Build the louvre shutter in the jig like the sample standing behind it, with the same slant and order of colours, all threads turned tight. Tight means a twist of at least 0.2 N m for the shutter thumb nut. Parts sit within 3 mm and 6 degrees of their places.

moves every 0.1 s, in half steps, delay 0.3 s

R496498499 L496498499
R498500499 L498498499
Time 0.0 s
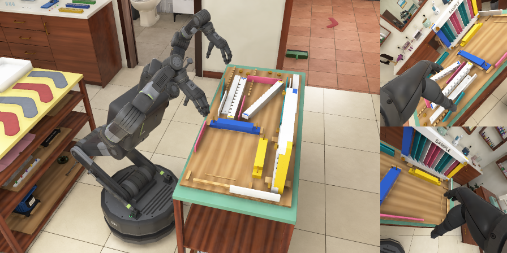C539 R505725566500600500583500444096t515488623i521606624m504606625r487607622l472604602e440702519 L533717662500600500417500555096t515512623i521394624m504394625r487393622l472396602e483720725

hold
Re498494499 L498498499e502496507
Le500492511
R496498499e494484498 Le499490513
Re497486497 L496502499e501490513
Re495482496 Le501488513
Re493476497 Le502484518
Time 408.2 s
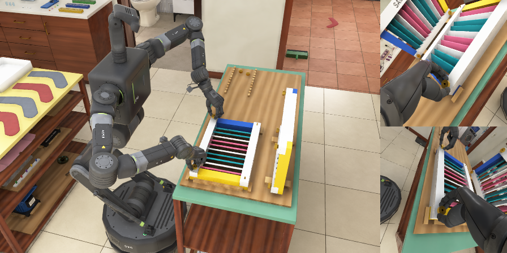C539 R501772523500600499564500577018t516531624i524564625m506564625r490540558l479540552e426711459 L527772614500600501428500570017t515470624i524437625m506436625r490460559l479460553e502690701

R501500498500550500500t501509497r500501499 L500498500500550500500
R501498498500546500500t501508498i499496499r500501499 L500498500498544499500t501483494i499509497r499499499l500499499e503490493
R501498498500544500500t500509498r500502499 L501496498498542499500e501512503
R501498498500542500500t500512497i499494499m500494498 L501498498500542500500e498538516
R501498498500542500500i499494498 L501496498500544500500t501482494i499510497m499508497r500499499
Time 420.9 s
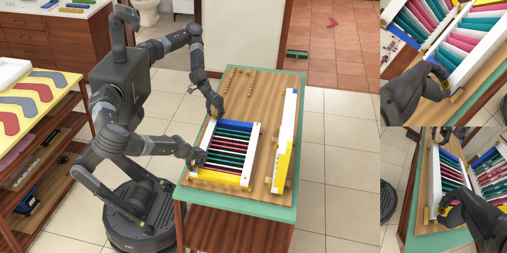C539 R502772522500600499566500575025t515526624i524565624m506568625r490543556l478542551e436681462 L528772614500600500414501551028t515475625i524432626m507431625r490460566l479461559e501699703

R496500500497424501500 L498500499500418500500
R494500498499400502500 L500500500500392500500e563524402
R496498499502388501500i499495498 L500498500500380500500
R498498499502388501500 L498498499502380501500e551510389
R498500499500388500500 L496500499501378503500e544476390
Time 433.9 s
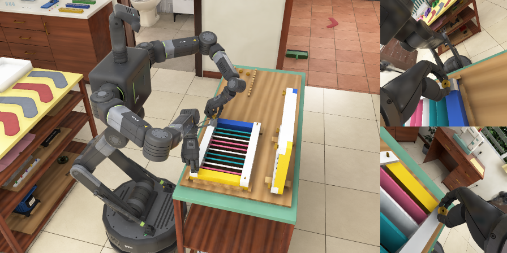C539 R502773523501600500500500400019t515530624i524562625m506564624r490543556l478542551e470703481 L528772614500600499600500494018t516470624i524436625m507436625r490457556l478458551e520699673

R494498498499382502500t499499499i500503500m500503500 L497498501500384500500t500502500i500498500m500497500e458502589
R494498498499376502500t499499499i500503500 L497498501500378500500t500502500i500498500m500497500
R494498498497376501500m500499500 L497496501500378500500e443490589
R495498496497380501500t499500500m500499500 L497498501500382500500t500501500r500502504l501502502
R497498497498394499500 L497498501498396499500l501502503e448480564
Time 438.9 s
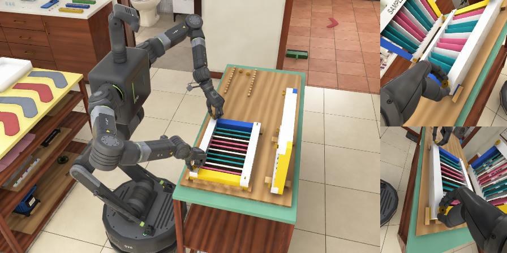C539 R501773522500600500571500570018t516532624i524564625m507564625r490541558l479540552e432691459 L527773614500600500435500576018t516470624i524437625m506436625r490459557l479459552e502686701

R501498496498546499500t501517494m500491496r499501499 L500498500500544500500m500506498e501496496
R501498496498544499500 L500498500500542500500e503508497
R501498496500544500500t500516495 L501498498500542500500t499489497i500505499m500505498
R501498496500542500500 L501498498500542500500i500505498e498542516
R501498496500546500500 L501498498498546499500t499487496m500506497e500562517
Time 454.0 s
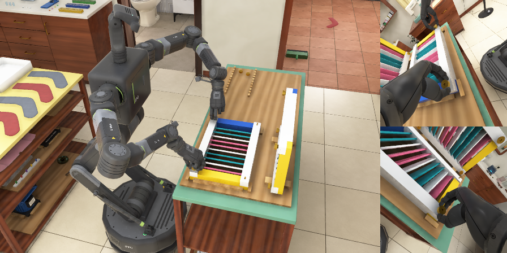C539 R501773522500600500599500483018t515531624i524564625m506563625r490542557l478541552e436701460 L528773614501600501516499599017t517470624i524438625m506437625r490458557l478458551e500704704

R501496498499612502500t502520493i498492498m500491496e596518564 L501496496500618500500
R501498498499614502500e592488567 L499496497500620500500
R499496497499612502500e584452566 L499496497500618500500e549488405
R499496497497586501500e560450551 L499496497502592501500
R499496497497546501500t503519494i499493498 L498496499503548499500t494485495i499511496m500506498r500499500
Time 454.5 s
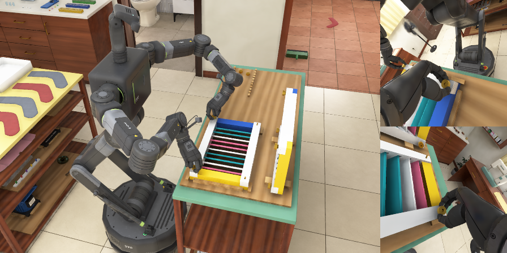C539 R502773523500600501547501412018t514530624i524563625m506563625r490543556l478542551e459708472 L528773614500600500590500543017t517469624i524436626m506437624r490457556l478458551e512709688

R497496497
Lt492486495
Rt504518494i499494498m500492497 Lt491486496i498509498
Rt503513497i499496499m500495498 L499496497t494490497i499506498m500505498
R497496497500494500500t501504499i500499499m500498499 L499496497500496500500t499497499i500502499m500502499
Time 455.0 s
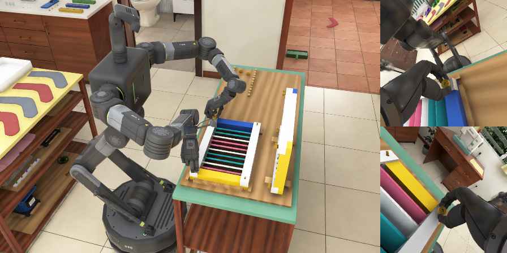C539 R502773523501600499501499400018t513530624i523563625m506563625r490543556l478542551e471701482 L528773614500600500600500494017t519469624i524437625m506437625r490457556l478458551e519707674

R499496497500480500500t500499500i500501500m500501500 L499496497500480500500t501500500i500499500m500499500
R499498497500450500500t500499500i500501500 L497496497500442500500t501501500i500499500
R499498497500418500500t500499500i500502500m500502500e467470468 L496496499500406500500t500502500i500498500m500499500e470498568
R496498499500402500500t499499499i500503500m500503500 L498498499500384500500t500503500i500498500m500498500
R494498500499398502500e439466451 L497498501498380499500i500498500
R496498500499398502500 L497498501498380499500m500498500
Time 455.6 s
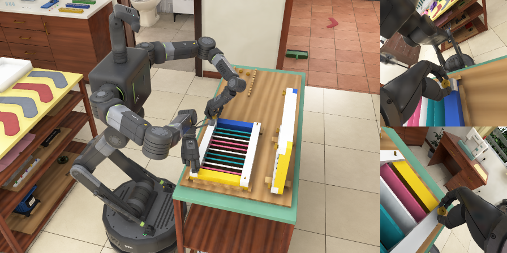C539 R502773522500600499516499401022t514527624i523564625m506564625r490543556l478542551e469700480 L528773614500600500599500511020t519471624i525435626m506435625r490457556l478458551e518707678

R497498501502398501500 L497498501497382501500t498501500i499498500r500502503l501502502
R498498499502408501500e404500444 L496498499497394501500t497501500m500499500r500501503l500501503e445486565
R496498499500416500500t501500500m500501500r500499502l500500501e406514454 L496498499500404500500t497501500m501499500r500502506l501502506
R496498499501424498500t501499501i500501500r500498504l501498503 L498498499500412500500t498501500r500500504l500500504
R498500499503430499500m500501500l501497504 L498498499500420500500l500500502
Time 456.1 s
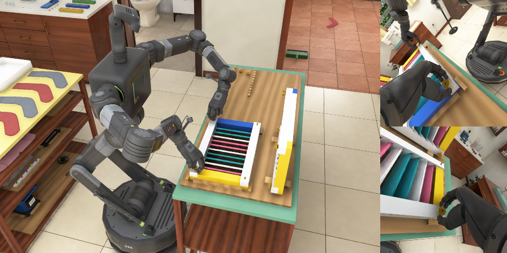C539 R502773522500600499585500447026t513526623i523567625m506567625r490543556l478542551e454693468 L528773614500600501544499590026t519474624i525432626m506433625r490457557l478459551e505706699

R500498500503436499500m500501500r500499506l500499504 L496498499498426499500t499501500r500500502l500500502
R500498500500444500500t501500500l500500503 L498498499498434499500r500500502e482520513
R500498500500464500500r500500504l500500502 L500498500498456499500r500500502
Rl501500502 Lr500500502l501500501
Rr500500502 L502498501500496500500
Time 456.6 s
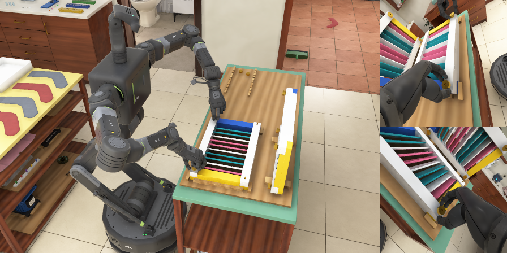C539 R501773522500600500600500509028t514525624i523568625m506568625r490541560l478539555e435693460 L528773614500600501472499596028t516475624i524431626m507432625r490459562l478460557e497703707

Ri500501500l500500502 Lr500501501l500500501
Rr500500502 Lt500499500i500501500r500501501l500501501
Rt500506500i500495500m500494500 L499500502t500494500i500507500m500506500
R497500501t500511500i500490500m500489500l501500501e494514498 L499502504t500488500i500512500m500511500
R496500500t500511500i500489500m500489500 L499504504t500495499i500502499m500502499
Rt501506498i500500499m500499498r500500499l501500500 Lt501486495i499504497m499504497r500500498l501499498
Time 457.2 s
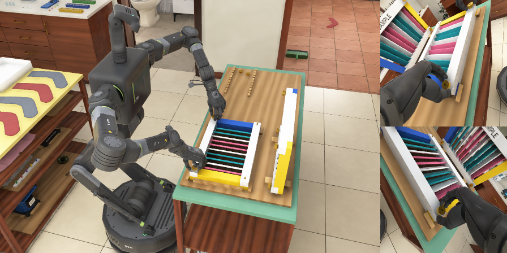C539 R502773522500600500597500524029t515525624i523568625m506568625r490541565l478539559e433692460 L528773614500600500454500589028t515475624i524431626m507432625r490459566l478461559e495706708

Rt503518493i498495497m499494495r500500497l500500498 Lt502474489i497510495m499509494r500500497
Rt504529487i497488494m499488492 Lt503470487i497514495m499513494l501500497
R499500502500514500500t504529487i498486494m499486493r500500497l500500497 L500498500500514500500r500500497l501500497
R500498500500536500500t503529487i498483494m500484493r500500497 L500498500500536500500t504471488i498516495m500515494r500500497
R500498500500554500500l501501498 L500500500500554500500m500515494r500500497l500500498
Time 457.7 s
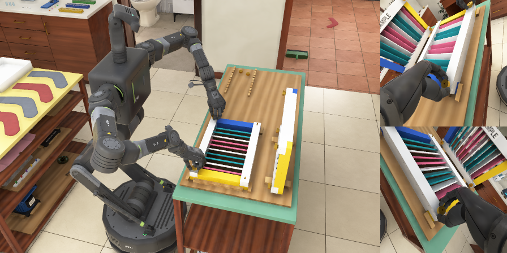C539 R501773522500600500597500524019t515531624i524565625m506564625r490541565l479539559e432694459 L528773615500600500454500589018t515469624i524436625m506436624r490460564l479461558e495706709

R500498500500562500500r500500497l501501498 L500500500500562500500i498517494r500500497l500500498
R500498500500562500500t506529488l501501498 L498500499500562500500
R500498500500560500500i497485495r499500497l500500498 L496498499500562500500t497472488m499512495r500499497l500499498
R498498499499546497500 L494498500500548500500
R499498497498524499500t508530487m498484493r500501497l500500498 L494498500500526500500t492472488m500509496l500499498
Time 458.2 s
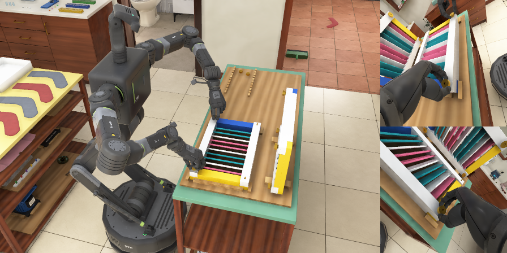C539 R501773522500600500600500493017t512532623i524563624m507564625r491541561l479540555e437697461 L528774615500600500483500599016t520468623i524436625m506438624r490460560l479461554e496705707

R499498497500508500500
Lt490472488r500499499l500499499
Rt510530487r499501499l500501499
R499498497500504500500 L496498500502506501500
R499498497500520500500 L496498500500520500500t489472488r499499499
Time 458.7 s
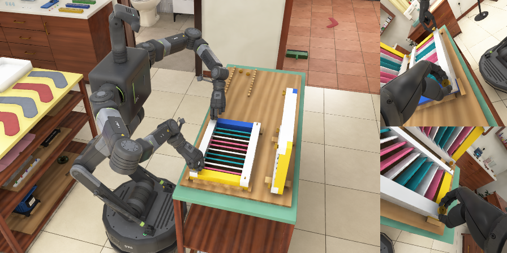C539 R501773523500600500593500463016t512532623i524562624m506563624r490541557l479540552e445700464 L528773614500600499514501599014t523468623i523435625m505440624r490459557l478459552e500706704

R499498497500536500500 L496498500500536500500
R498498499500544500500e545508523 L496498500501546498500t488472488
R498498499500542500500 L496498500503544499500
R499498497498526499500 L496498500502528501500t486472488
L496498500500512500500
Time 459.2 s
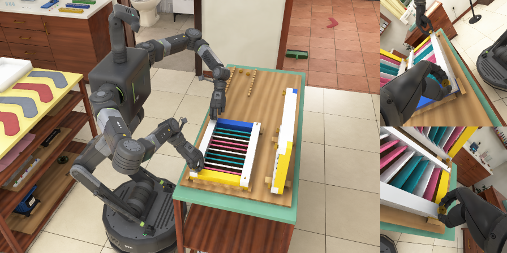C539 R501773523500600500588500452017t513531624i524563625m506563624r490542556l478541551e448701465 L528773614500600499525501597015t522468623i523435625m505440624r490458556l478459551e501707703

Lt485473487
Rt510531487r500501499
hold
R499498497500512500500 L496498499502514501500e511492489
R499498497500530500500 L496498499502530501500
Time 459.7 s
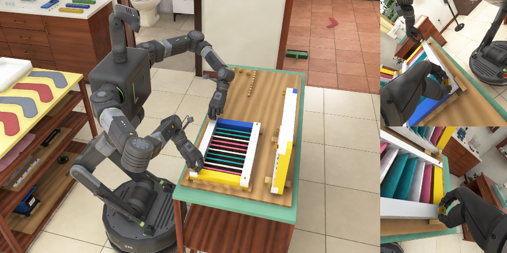C539 R501773523501600500577499436017t513531624i524563625m506563624r490542556l478541551e454702468 L528773615500600499544500590014t522467624i524436625m505439624r490458556l478459551e504708700

R499498497500542500500 L496498499500544500500
R499498497500546500500t511531486 L496498499500548500500
R497498497500536500500e525508518 L496498500500538500500
L496498500501522498500
R497498497500506500500 Lt487473487i498513495m501515493
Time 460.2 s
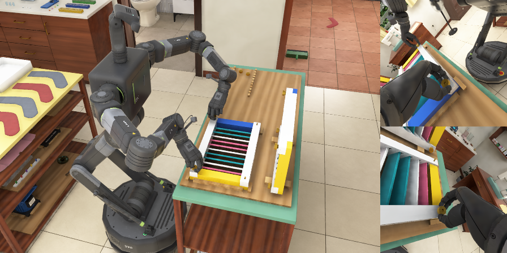C539 R501773523500600500566500425017t512531624i524562624m506563624r490543556l478542551e458704471 L528773615500600500557500582014t521467623i524435625m504439624r490458556l478459551e506708696

hold
Rt513531486 Lt489474488i499509497m500518492
R497498497500506500500 L505496491501504498500
R497498497500520500500 L505496491501520498500t490475488i499505498m499518492
R499500497502536501500e523506519 L505496491499536497500
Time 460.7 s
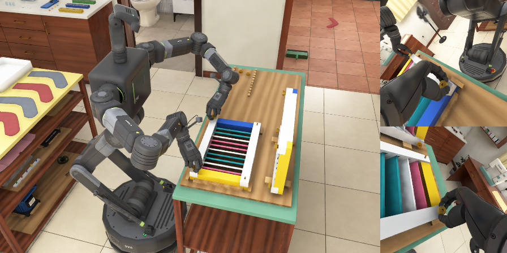C539 R501773523501600500554499416016t512532623i524563625m506564625r490543556l478542551e461705473 L527774616500600500570500571013t516466623i523442623m507434625r490458556l478459551e508709694

R499500497502546501500t513531486i496484494e531492525 L506498489498544499500
R499498497500544500500e534478528 L506496489499542497500
R501498498500528500500i496482493m500487494 L507496488499528497500
R503498499m500489495 Lt502474488i499505498m498516493
L506496485
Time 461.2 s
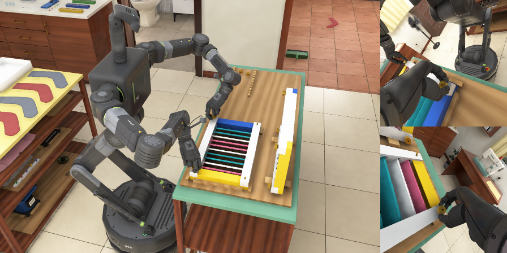C539 R501773523500600500536500407015t512532623i524564625m506561624r490543556l478542551e464705476 L527774616499600500583500556011t517466623i523444622m507435625r490458556l478459551e511709690

hold
Rt514530487i498483493 Lt496478490i499508497m499518492
Rt508515496i499492498m499495498 L505496487499510497500
Rt500499500i499500500m500499500 L505496487499526497500
Ri499501500m500501500 L507496488499538497500t494478490i498506498m499518492
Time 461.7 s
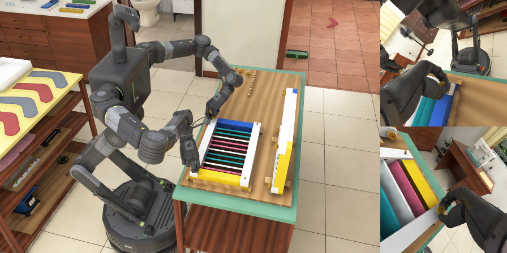C539 R501773522500600499525499403015t512532623i523564625m506561624r490543556l478542551e467703478 L527774616499600500589500545004t522460621i523446622m506435625r490458556l478459551e513709687

Rt501499500i499502500m500501500 L507496488499542497500e522492459
Rt502499500i500502500m500502500 L505496487499534497500t491479491m500517493e516492468
Rt501497500i500503500m500503500 Lt496479490
Rt501497500i500503500m501503500
Rt501497500i500501500m501503499 Lt494481490i499510496m499517493
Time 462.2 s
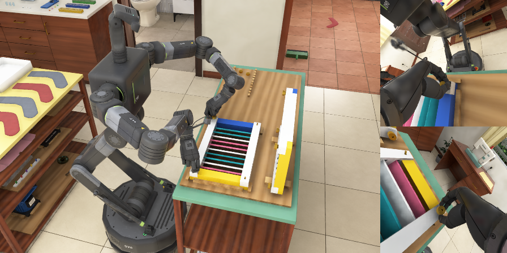C539 R501773523500600500524500403020t510530624i523566625m506563625r490543556l478542551e467703478 L527774616499600500597500524001t524458621i522446622m505437624r490458556l478459551e515709682

Ri500499500m500502500r500499502l500499502 Lt493485493
Rt502498500i501499500r500499504l501497503 L507496492t492488495i499510497m499515494
Rt502499501m499501501r500497505l500498505 Lt492490496m500514494
Rt502499501r500499506l500499503 Lt492491496
R501502496r500500504l500500502 Lt491494498i498510497m500513495
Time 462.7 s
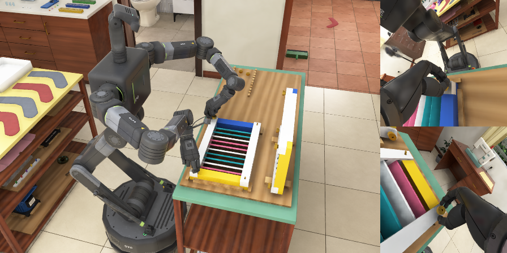C539 R501773523500600500524500403027t512526624i523569625m507567624r490542556l478541552e467703478 L526774615499600500599501516000t527449618i523445623m505440625r490458556l478459551e516709680

Rt501500500r500500504l501500502 Lt491496499i498509497m500512495
Rr500500502 Lt490498500i498508497m500510496
Rr500500502l501500502 Lt490501500i499507497m500509496
Rl500500502 Lt489503502i499506498m499508497
Rr500500501 Lt491504502m499507497r500499500
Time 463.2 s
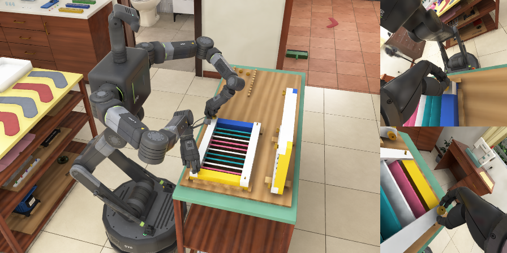C539 R501773522500600500524500403029t514525625i524568625m506568625r490541564l478539557e467704478 L526774615499600500599501516000t527449619i523443625m506440626r490458556l478459551e516709680

L509498493499492497500t490510504i500501499m500503498r500501502l500500501
L509498493499478497500t491519505i501494500m500496499r500502506l500501503
L509498493499442497500t490525505i501490500m500492499r501503506l501502505
L508500495501408498500t489527506i500491500m500492500r500501507l501501504
L508500495501390498500t487530505i500494500e452494580
L512500496499386497500t486531505m500498500l500500502e445488582
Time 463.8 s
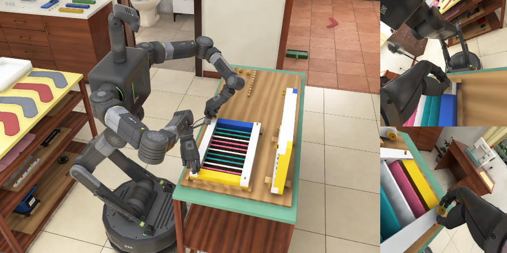C539 R501773522500600500524500403028t515525624i524568625m506568625r490540566l478539559e467704478 L526773615499600500597501525000t527452619i523439625m506438625r490459560l478459553e516709681

R501498498 L508500497498386499500t485522501r500500502e444484575
L501498498498394499500t496500500l500500502
L496496499498434499500t501491500
L496496499498472499500t504489500l500500501
hold
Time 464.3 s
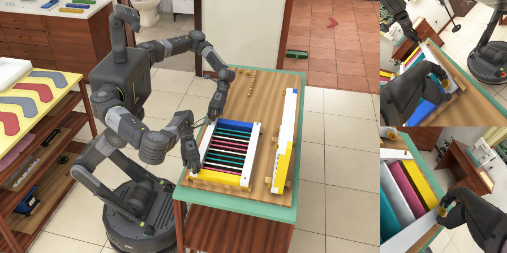C539 R502773522500600500524500403029t515525624i524568625m506568625r490540566l478539559e467703478 L528774615500600501539499592040t511487624i524432625m506431625r490460566l478460558e505707698

hold
Ll501501501
hold
hold
R496498500
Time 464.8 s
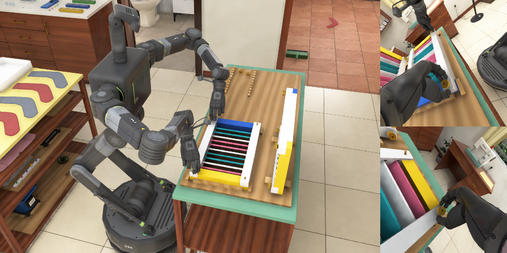C539 R501773522500600500524500403029t515525624i524568625m506568625r490540566l478539559e467703478 L528774614500600500519500598029t515476624i524431625m506431625r490460566l478460559e500706703

L497498501
R497498501
hold
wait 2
L499494497t500494500i500505500m500505500
L501492496t500488500i500511500m500511500
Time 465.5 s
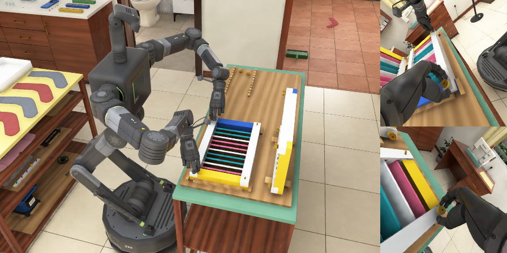C539 R501773522500600500524500403029t515525624i524568625m506568625r490540566l478539559e467703478 L528774615500600500519500598029t515475624i524431625m506431625r490460566l479461560e500706704

Li500511500m500511500
Lt501493498i499502499m500502499r500500499l500500499
Lt502480492i498507496m499506495r500500497l500500498
R498498499 L500498500500504500500t504469486i497512494m499511493l501500497
L501496498500524500500i498514495m499512494r500500497
L500496496500546500500t503469486i497517494m500515493r500500497l501499497
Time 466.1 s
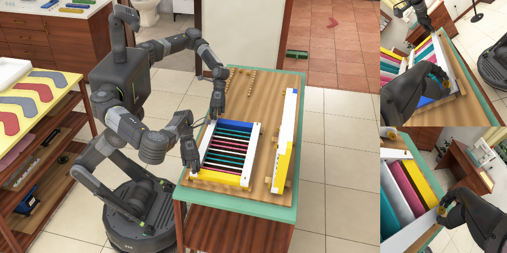C539 R501773522500600500524500403029t515525624i524568625m506568625r490540566l478539559e467703478 L528773614500600500519500598019t515471625i524436626m506436626r490460566l479461559e500706703

L500496496500558500500t502470487i497518494r500500497
L497496497500560500500m500514494r500500497l500500498
L496496499500562500500t498469486i498519493r500500497l500500498e533502459
L496496499500558500500
L496496500500540500500t492470486i498520493m500510495r500499497l500499498
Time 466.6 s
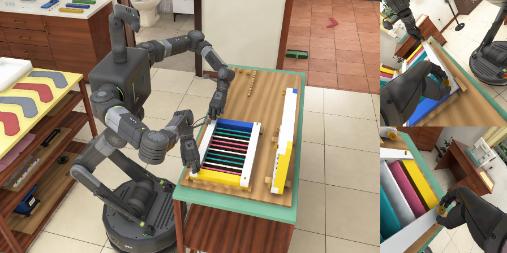C539 R501773522500600500524500403029t515525624i524568625m506568625r490540566l478539559e467703478 L528773614500600500547500588016t520468624i523435625m506438624r490460561l479460555e504708699

hold
Lt490470487m501509496l500499498
hold
Lt492471487r500499499l500499499
hold
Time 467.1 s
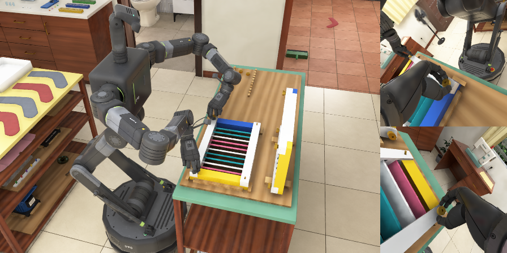C539 R501773522500600500524500403029t515525624i524568625m506568625r490540566l478539559e467703478 L528773614500600500573500568014t521467624i524434626m504440624r490459557l479459552e510708692

L496496500501510498500
L496496500501526498500t492471486r499498499
L496496500500540500500
L496496500500546500500
L495496502502538501500
L495496507503522499500t513477491m500510495
Lt512489496i498517494
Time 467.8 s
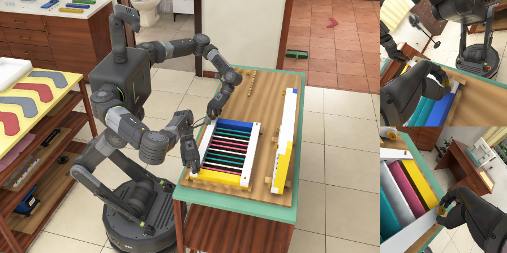C539 R501773522500600500524500403029t515525624i524568625m506568625r490540566l478539559e467703478 L529773614500600499582500557014t514466623i524434626m505441624r490457556l478458551e512709689

Rt500501500 Lt511489496
Li498517494m499511495
Lt510490497i498516495
L505500510501492498500t508499500i498511496m499507496r500501502l500501501e498492506
Rt500502500 L505500510500482500500t505514505i499500499m500497499r500501504l501502506
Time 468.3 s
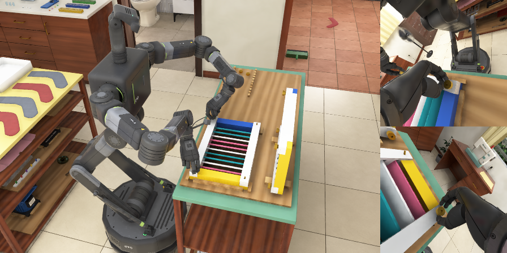C539 R501773522500600500524500403029t515524624i524568625m506568625r490540566l478539559e467703478 L527773613500600499591500541000t507448616i524439625m506443624r490457556l478458551e514709685

L505500510502456501500t503526507i500493499m500491500r501503507l501502505
L505500510502430501500t503529508i500492500m500491501r500502507l501501507
L500502511503416499500t505530507i500493500r500501505
L498506510500412500500t509526505i500497500l500500502e454490564
L497502503500410500500t509512502r500500502l500500501
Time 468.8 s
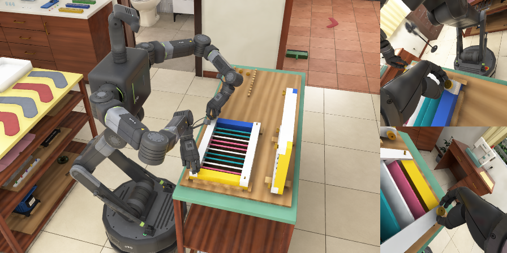C539 R501773522500600500524500403029t515525625i524568625m506568625r490540566l478539559e467703478 L528772613500600499582500558003t507454618i524436625m506436624r490460561l479461556e513709687

Rt501500500 L498496499498416499500t504499501
Rt500499500 L497494497498446499500t500493500
L499496497498476499500
Lt499496499
hold
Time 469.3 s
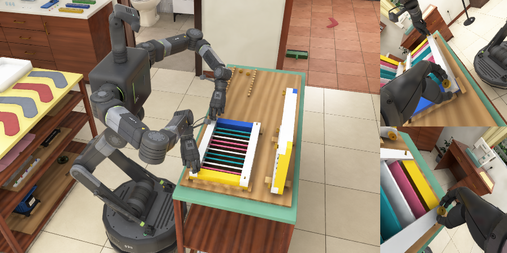C539 R501773523500600500524500403027t515526625i524568625m506568625r490540566l478539559e467703478 L528773614500600500524500597034t517481625i524431625m506432626r490460566l479461559e502706702

R498498499
L495500502t499494500i500504501m500506500
L492502503t499489500i500510500m500512499
L492504505t500489500i500511500m500508499
L495502502t500502500i500506500m500501500
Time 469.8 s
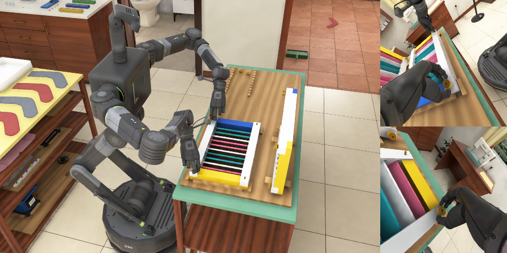C539 R501773522500600500524500403028t515525625i524568625m506568625r490540566l478539559e467703478 L528773614500600500519500598028t516475624i524431625m506432626r490460566l479461560e500706703

Lt502488496i498505498m500506497r500500499l500500499
Lt503476490i497511495m500513494r500500497l500500497
L497500501502514501500t505465485i497515493m499517492l501500497
L497500501500536500500t505467486i497516494r500500497
L496500500500554500500m499517492r500500497l501499498
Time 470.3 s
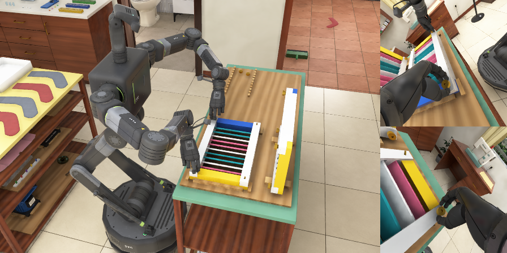C539 R501773522500600500524500403028t515525625i524568625m506568625r490540566l478539559e467703478 L528773615500600500519500598018t514471624i524437626m506438625r490460566l479461559e500706704

L496500500500560500500t503469486l501500498e530504466
L496500500502562501500t500469487i498518494m500515493r500500497l500500498
L495500502502562501500i498518493r500500497l500500498
L493498502502550501500t495469487i498519493m501513494l500500498
L493498502500528500500
